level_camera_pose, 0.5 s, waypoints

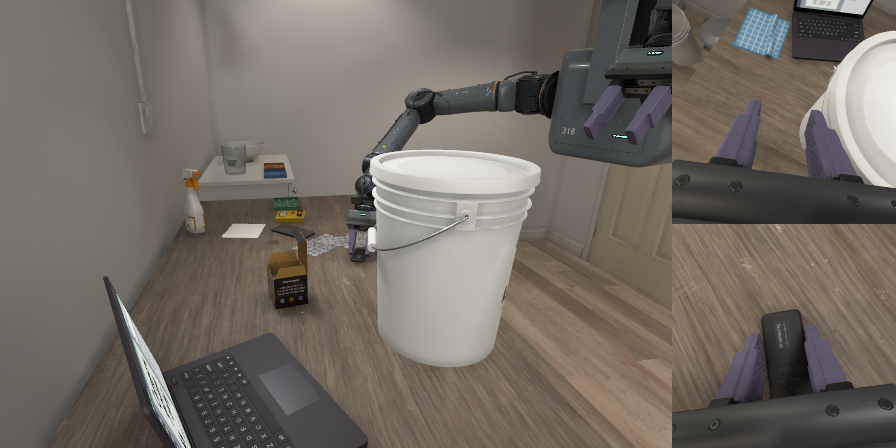R 71 465 1067, -15 78 -61, -97 0 24, 39. L 378 54 540, -60 74 -31, -46 -1 89, 44. Base. Camera 489, 0 33 94, 100 0 0
R518616517485578439403500524039 L594513385440574469454499589044 B500500500

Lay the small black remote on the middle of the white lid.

R523572503480578440405500532001
